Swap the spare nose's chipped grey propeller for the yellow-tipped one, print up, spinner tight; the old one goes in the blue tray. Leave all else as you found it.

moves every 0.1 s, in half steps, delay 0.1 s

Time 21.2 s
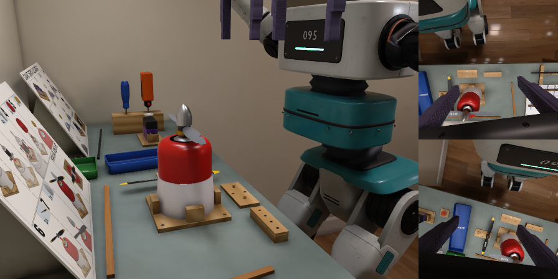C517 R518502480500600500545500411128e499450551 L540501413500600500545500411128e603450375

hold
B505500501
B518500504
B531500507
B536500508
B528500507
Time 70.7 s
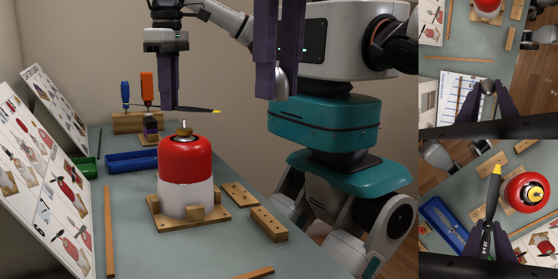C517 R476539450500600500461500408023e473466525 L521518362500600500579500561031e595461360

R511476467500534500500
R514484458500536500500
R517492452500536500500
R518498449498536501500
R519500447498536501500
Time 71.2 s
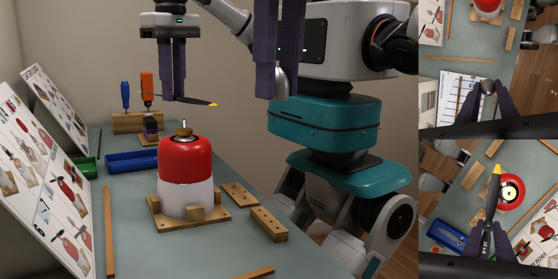C517 R480533440500600501432501426023e478461514 L521518362500600500579500561031e595461360

R520500444498536501500
R519502447500536500500e526496447
R518504449499534498500e526496452
R516508455498532501500e521502459
R510518472498524501500e511506474
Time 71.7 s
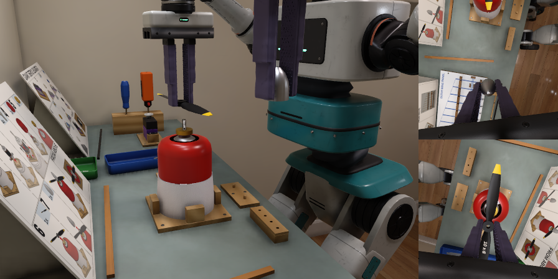C517 R485533425500600501411501454023e485460500 L521518362500600500579500561031e595461360

R502526487498514501500
R500518496
R502506499500502500500
hold
hold
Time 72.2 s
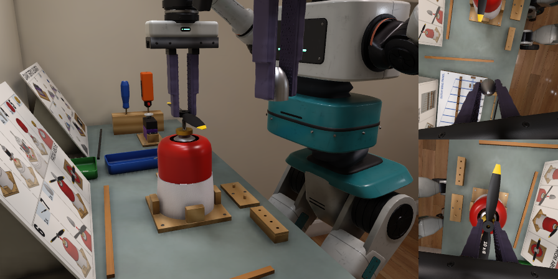C517 R487537421500600500406500465023e486462496 L521518362500600500579500561031e595461360

R498502501
R499504498
R499506498
R499508498
R500510500
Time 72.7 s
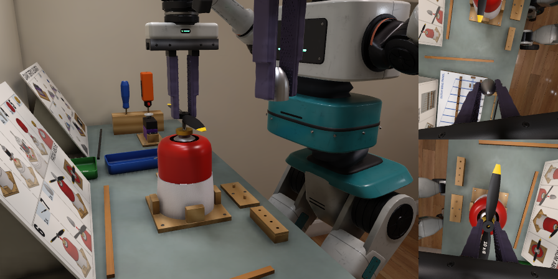C517 R487538421500600500406500465023e486462496 L521518362500600500579500561031e595461360

R501512502
R500516500
R500520500
R500520500
R500518500
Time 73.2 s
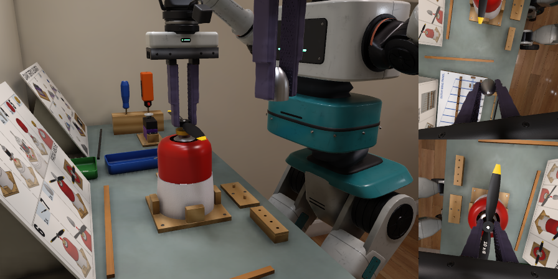C517 R487543421500600500406500466023e485464495 L521518362500600500579500561031e595461360

R500510500
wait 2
R500502500500500500519 L500500500
R500498500
R500486500
R500470500
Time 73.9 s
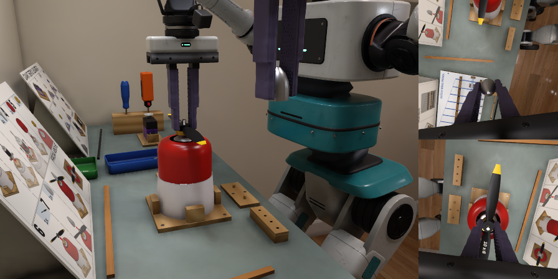C517 R487544421500600500406500466034e485465495 L521518362500600500579500561031e595461360

R499444503
R496426509e516468512 L497500504
R481434536 L487504523
R464454565 L475508546
R454472584 L459512567
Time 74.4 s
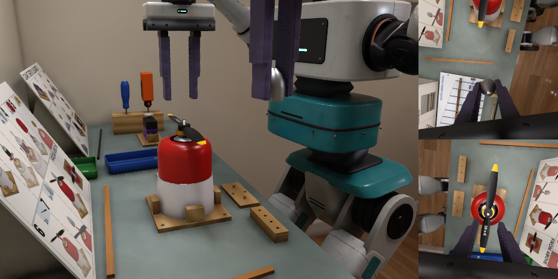C517 R484528426500600500406499465042e486458500 L519518365500600500579500561031e594460360

R451484590 L452516583
R450488593e480494586 L448518589
R450490593e487496585 L447518592
R452488592e488502584 L447516592
R450490593e492506582 L446516590
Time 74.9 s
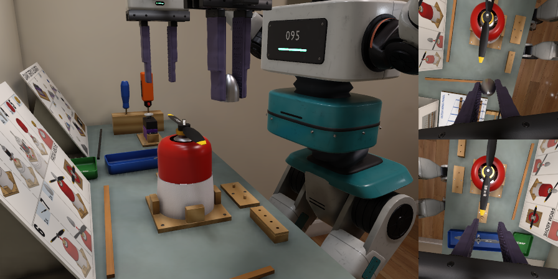C517 R470524451500600499406500465042e480456524 L505523388501600499579500561031e579456367

R450490593 L448518589
R451490590 L448518589e434490549
R454488588 L446516590e435492556
R458490582 L451518586e438500554
R467492561 L462528564e450508538
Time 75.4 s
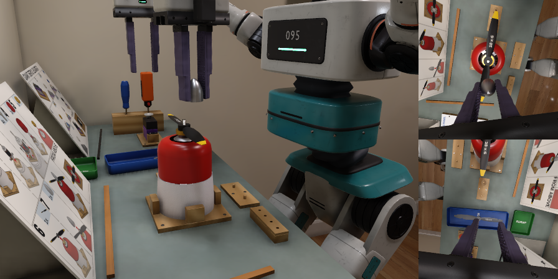C517 R456521478500600499406500465042e479461550 L490528416501600500579500561031e557453383

R479494536 L476536540e467510523
R490498515 L489538517
R497500504 L496532505
L500518500
hold
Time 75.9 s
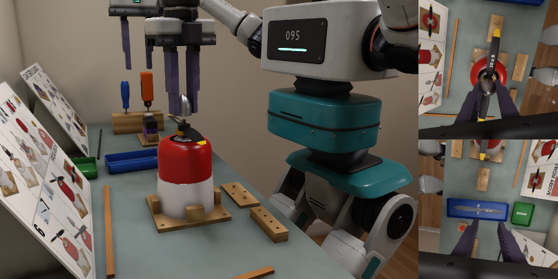C517 R453520483500600500406500465042e480462553 L486537421500600500579500561031e551455386

hold
hold
L500502500
L500506500
L500508500
L500508500
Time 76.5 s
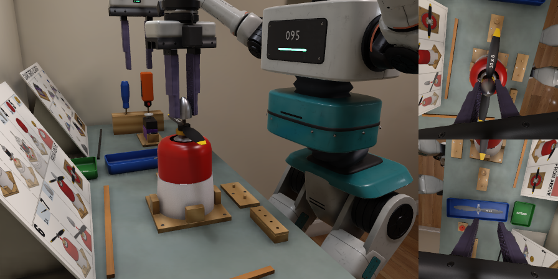C517 R453520483500600500406500466042e480462553 L486538421500600500579500561031e551456386

L500508500
L500508500
L500506500
L500506500500508500500
L500504500500546500500
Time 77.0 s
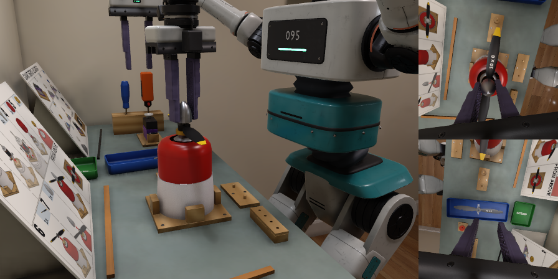C517 R453520483500600500406500466042e480462553 L486540421500600500579500561031e551456385

L500502500500586500500e496520484
L500502500500604500500
L500502500500608500500e494526480
L500502500500608500500
L500502500500608500500e494524485
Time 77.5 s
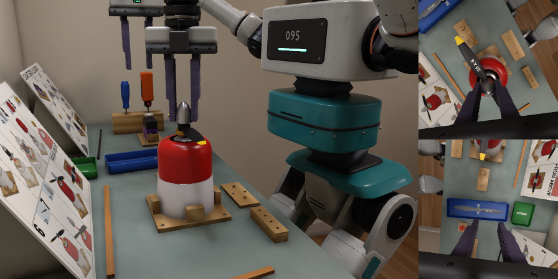C517 R453520483500600500406500466042e480462553 L486540421500600500598500482031e549462381

L500502500502608499500
L500502500500608500500e495524487
L499502498500608500500
L499502498500608500500e494522489
L499502498500606500500
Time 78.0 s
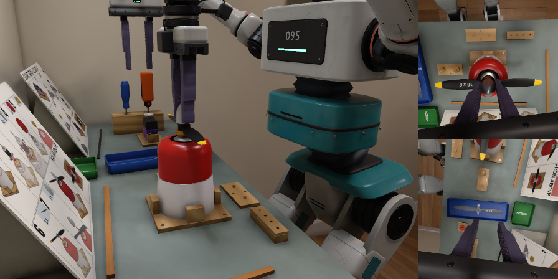C517 R453520483500600500406500466042e480462553 L486540421500600500526500403031e547469377

L499502498500606500500
L499502498500606500500e493520492
L499502498500608500500
L499502498500608500500e494516497
L499502498500606500500
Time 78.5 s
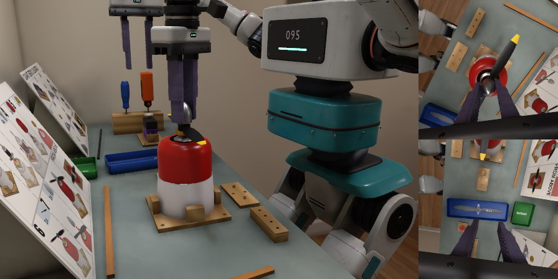C517 R453520483500600500406500466042e480461553 L486540421500600500439500421031e546474375

L499502498500606500500
L499502498499608498500e495516498
R500500500 L499502498500608500500
L499502498500606500500
L499502498500606500500e495514498
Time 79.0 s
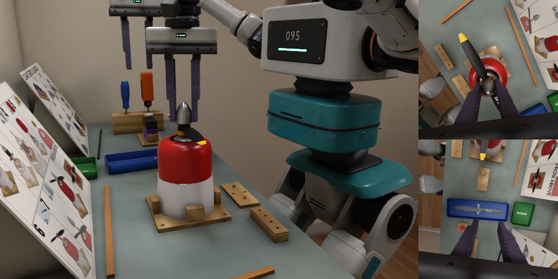C517 R453520483500600500406500466042e480462553 L486540421500600500400500510031e545479374

L499502498500608500500
L499502498500608500500
L499502498500606500500e496510500
L499502498500606500500
L499502498500608500500
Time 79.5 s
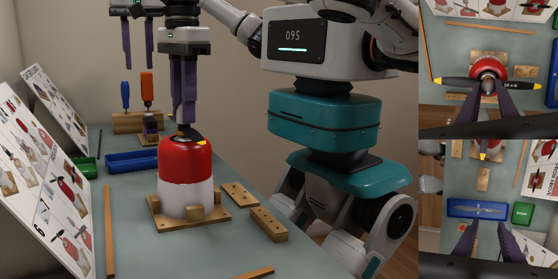C517 R453520483500600500406500466042e480462553 L486540421500600500456500590031e544483373

L499502498500608500500e496512500
L499502498500600500500
L499502498500562500500
hold
hold
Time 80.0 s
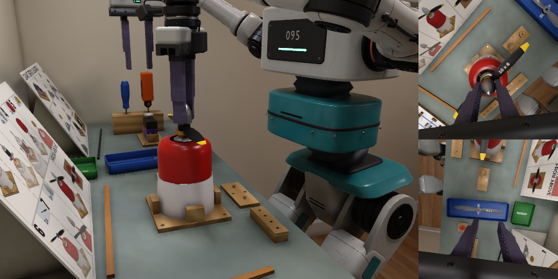C517 R453520483500600500406500466042e480462553 L486540421500600500533500595031e543486373

hold
L499502498500500500510
L499500498500492500508
L499500498500452500500e503488501
L500500500500410500500
L501498502500394500500
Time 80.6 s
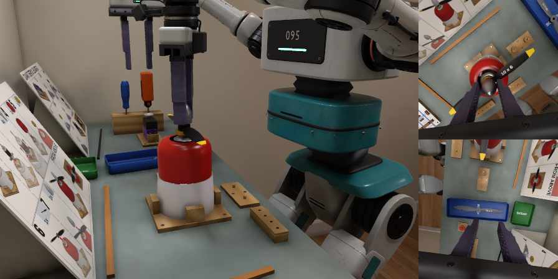C517 R453520483500600500406500466042e480462553 L486540421500600500509500600039e543485373

L500498500500390500500e504484503
L500500500500390500500
L501500502500390500500
L500500500500390500500e504484503
L500500500500390500500
